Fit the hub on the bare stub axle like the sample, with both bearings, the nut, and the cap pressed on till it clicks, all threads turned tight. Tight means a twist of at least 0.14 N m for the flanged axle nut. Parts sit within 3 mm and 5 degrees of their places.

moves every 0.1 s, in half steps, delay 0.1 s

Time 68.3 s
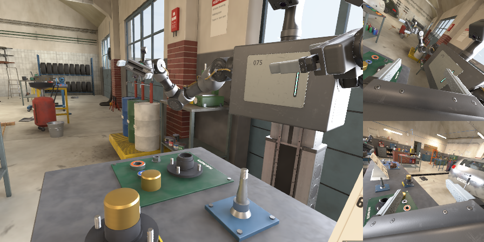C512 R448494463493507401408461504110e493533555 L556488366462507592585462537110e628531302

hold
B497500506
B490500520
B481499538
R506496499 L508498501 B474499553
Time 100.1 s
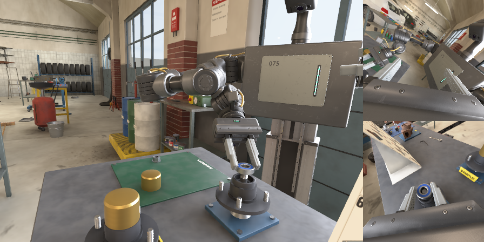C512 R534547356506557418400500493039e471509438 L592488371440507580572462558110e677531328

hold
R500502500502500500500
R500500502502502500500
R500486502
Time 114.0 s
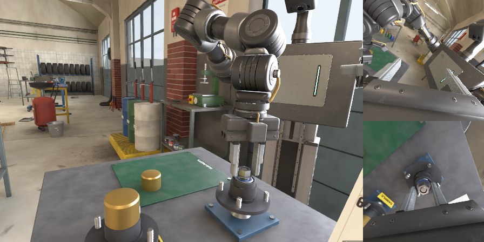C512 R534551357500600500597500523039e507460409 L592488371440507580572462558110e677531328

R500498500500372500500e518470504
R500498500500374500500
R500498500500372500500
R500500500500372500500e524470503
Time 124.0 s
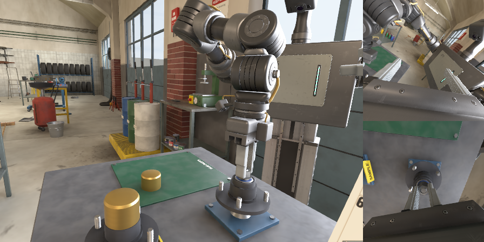C512 R534551357500600500576500565023e505463408 L592488371440507580572462558110e677531328

R500500498500622500500e500504498
R500500498500594500500e502496500
R500500498500558500516
R500500498500514500500
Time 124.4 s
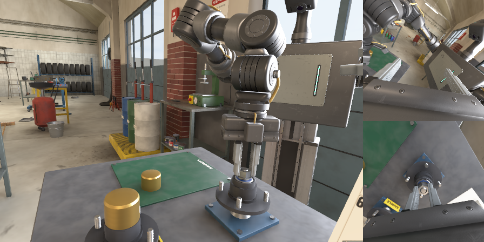C512 R534551357500600500599500490023e506462408 L592488371440507580572462558110e677531328

R500500498500474500500
R500500498500428500500
R500500502500394500500e512474503
R500498502500376500500
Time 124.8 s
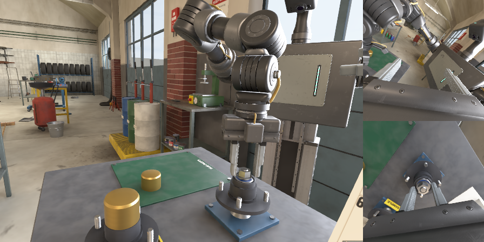C512 R534551357500600500600500494039e506461408 L592488371440507580572462558110e677531328

R500498502500372500500
R500500500500370500500e520470502
R500500500500370500500
R500500500500372500500
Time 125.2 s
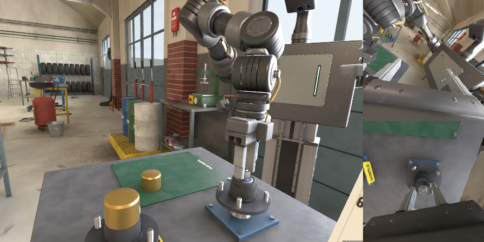C512 R534551357500600500561500579039e510455409 L592488371440507580572462558110e677531328

R500500500500374500500
R500500500500374500500
R500500500500372500500e506494501
R500498500500372500500e498500502
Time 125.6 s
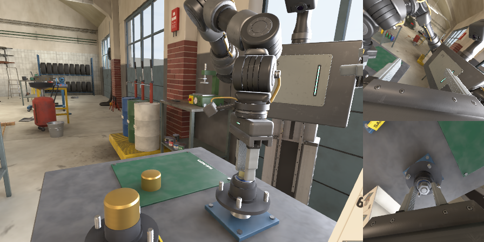C512 R534552357500600500477500597039e514450409 L592488371440507580572462558110e677531328

R498500500500372500500e496502502
R498500500500372500500e500500500
R500500502500372500500e498502500
R500498502500372500500e500498502
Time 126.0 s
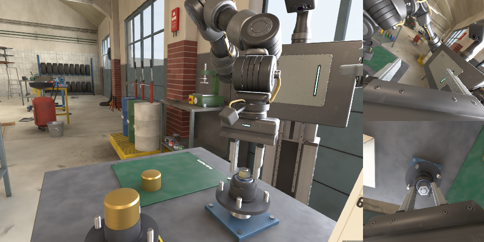C512 R534552357500600500410500543039e514451409 L592488371440507580572462558110e677531328

R500500500500372500500e500498502
R500500500500374500500e498502500
R500500500500374500500e498500500
R500500500500372498500e500498500
